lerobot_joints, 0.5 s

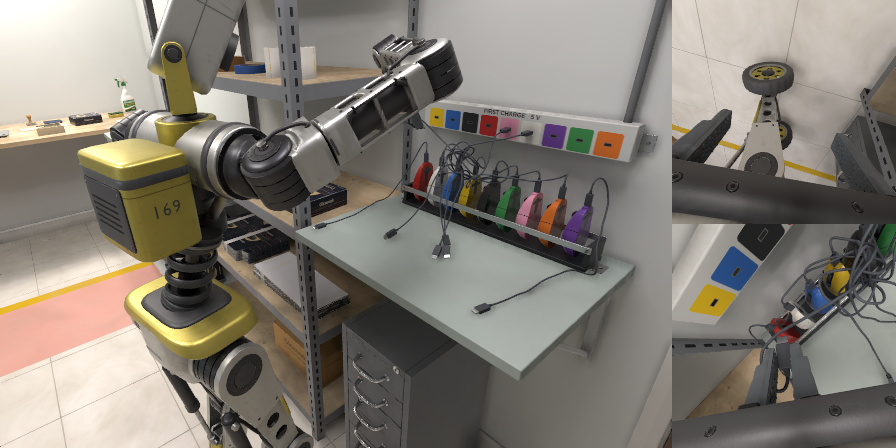R joints 119 26 -106 80 85 -74 -81, 609 -142 1193, 56 -7 -82, -60 -72 -35, 15. L joints 23 41 -108 46 -43 27 -133, 145 336 523, -23 -31 -92, 96 -24 -16, 110. Torso joints 467. Base. Camera -333 -665 1408, 68 59 -43, 64 -77 -3
{"right_j1.pos": 118.5, "right_j2.pos": 26.4, "right_j3.pos": -106.3, "right_j4.pos": 80.2, "right_j5.pos": 85.3, "right_j6.pos": -73.9, "right_j7.pos": -80.8, "right_grip.pos": 14, "left_j1.pos": 23.1, "left_j2.pos": 40.6, "left_j3.pos": -108.4, "left_j4.pos": 46.2, "left_j5.pos": -43.0, "left_j6.pos": 27.2, "left_j7.pos": -133.0, "left_grip.pos": 100, "t1.pos": 467.4, "forward.pos": 0.0, "left.pos": 0.0, "turn_left.pos": 0.0}

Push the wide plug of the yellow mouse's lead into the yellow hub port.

{"right_j1.pos": 118.4, "right_j2.pos": 26.3, "right_j3.pos": -106.4, "right_j4.pos": 80.3, "right_j5.pos": 84.4, "right_j6.pos": -73.3, "right_j7.pos": -81.6, "right_grip.pos": 0, "left_j1.pos": 23.0, "left_j2.pos": 40.5, "left_j3.pos": -108.3, "left_j4.pos": 46.0, "left_j5.pos": -42.9, "left_j6.pos": 27.3, "left_j7.pos": -133.1, "left_grip.pos": 100, "t1.pos": 467.5, "forward.pos": 0.0, "left.pos": 0.0, "turn_left.pos": 0.0}
